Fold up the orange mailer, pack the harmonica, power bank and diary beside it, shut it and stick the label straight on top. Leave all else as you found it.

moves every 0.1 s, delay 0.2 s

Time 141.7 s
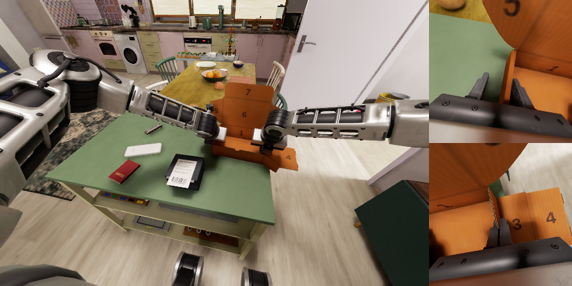C543 R554604352511590542596501473002e596526284 L505602368514577562596503474050e439522314

L501501502
L500500505501499501500
L501499504501499500500
L502499503
L501501502
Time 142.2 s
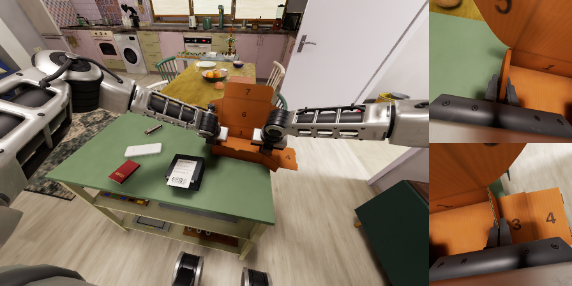C543 R554604352511590542596501473002e596526284 L507602368516578561596502472013e440523314

L500503501
L498506501
L497510501
L497513501
L496517501
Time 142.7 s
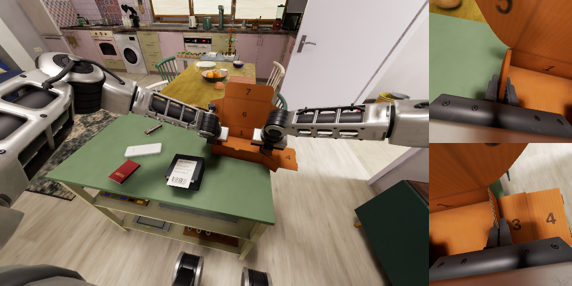C543 R554605353511590542596501473002e596526284 L508603369516577562596502473013e440524315

L496519501e503509501
L495520502
hold
L495519502
hold
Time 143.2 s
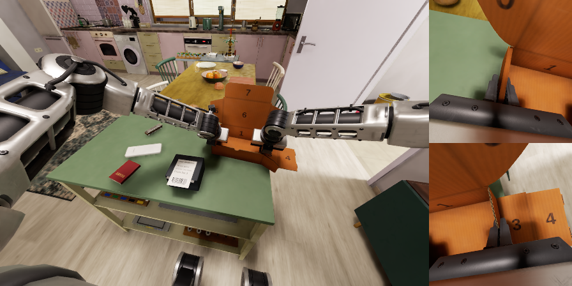C543 R554605353511590542596501473002e596526285 L508604369516578560596501473013e441524315

hold
L496515502502500500495
L497511502
L499505502
L500499502
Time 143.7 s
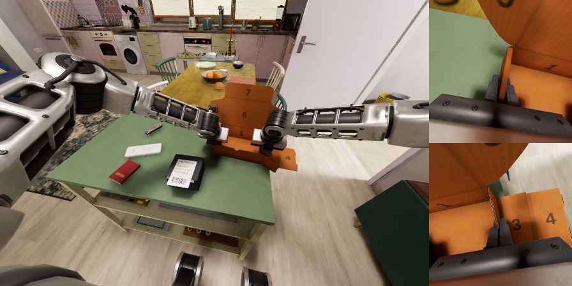C543 R554605353511590542596501473002e596526285 L508604368516579559596501473009e441524315

L500495502
L501493502
hold
L501499501
L500503501
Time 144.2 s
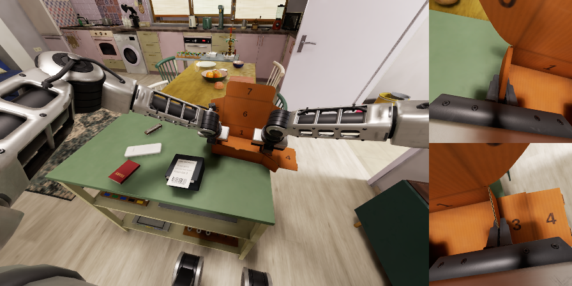C543 R554604352510590543596502473002e597526284 L508602368515579559596502473009e441523314

L499507501503500500500
L498510502
L497512502e504506501
L496515502
L496519503
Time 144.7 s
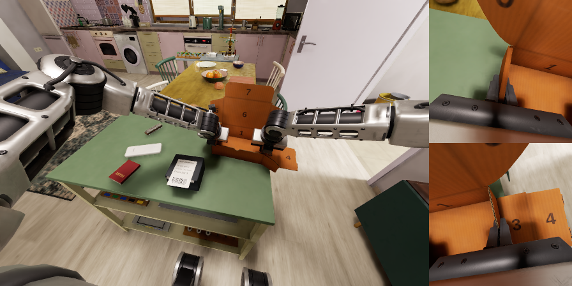C543 R554605353511590542596500474002e596526284 L508604368516579559596501473009e441524315

L495520503
hold
hold
L494522503
L494523503
L493525503
L492528503
L492529504
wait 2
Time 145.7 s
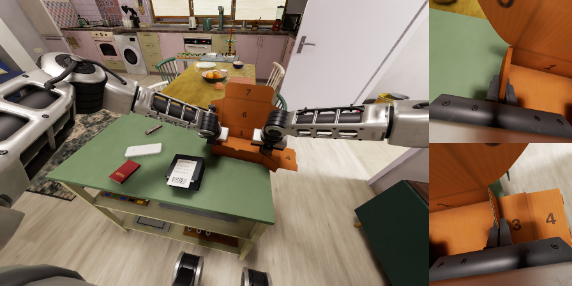C543 R554605353511590542596501473002e596526285 L508604369517579559596500472009e441524315

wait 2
L492526503
L493522503
L495516502
L497510502
L498506501
L499503501
L499504501
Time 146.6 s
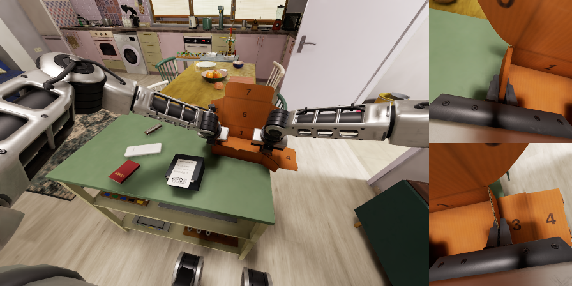C543 R554604352511590542596501473002e596526284 L508603368517579559596501472009e441524315

L498506502
L497510502
L496515502
L495519503e504509501
L494523503e503512501
L494524503
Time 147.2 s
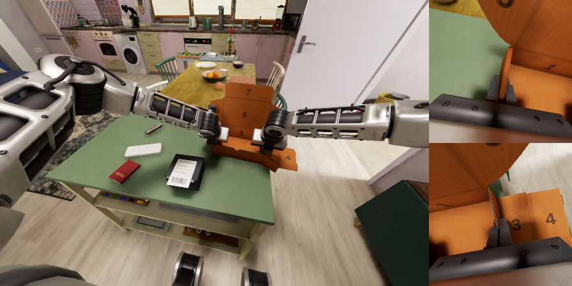C543 R554605353511590542596501473002e596526285 L508604369516579559596501472009e441524315

L493525503
hold
hold
L500503502499500500500
hold
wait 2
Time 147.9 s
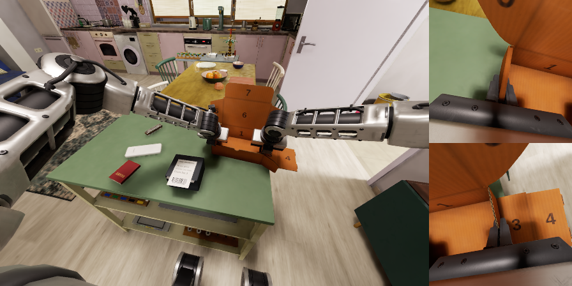C543 R555605352511590542596501473002e596526284 L508604368517581556596500472008e441523314

hold
L500501500500500500500
hold
hold
hold
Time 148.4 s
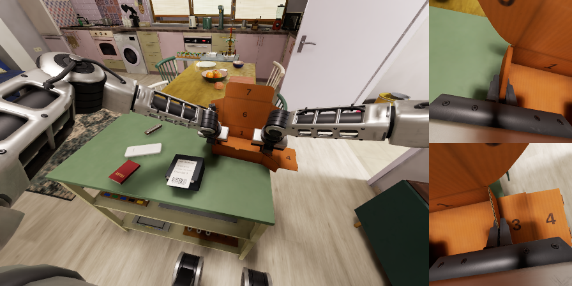C543 R555605352511590542596500473002e596526284 L508604368517581556596500471008e441523315

L500500501501499500496
hold
hold
L500500501501500500509
L500501501501500500490
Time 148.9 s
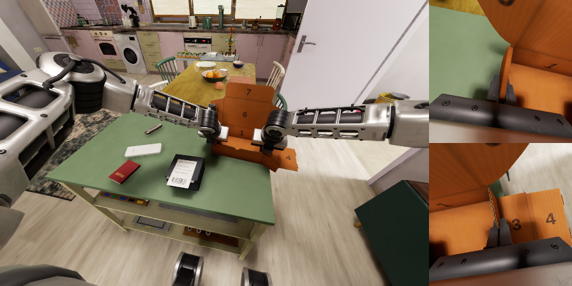C543 R555605352511590542596500473002e596526284 L508604368517581556596500471007e441523314

L500501501501500500497
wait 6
L499500500
hold
hold
hold
R500500500500500500500
hold
hold
hold
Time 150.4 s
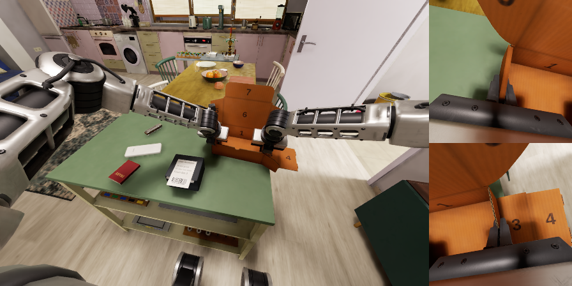C543 R554605352511590542596500474002e596526284 L508604368517581556596500471007e441523314

R501501500500500500540 L497513501
R501501500500500500540 L494525501
R501500499498501500540 L493530501500499500500
R501498498496501501526 L493533500500499500509
R501487496494501502500 L493534500
R501475495492501502500 L494534500
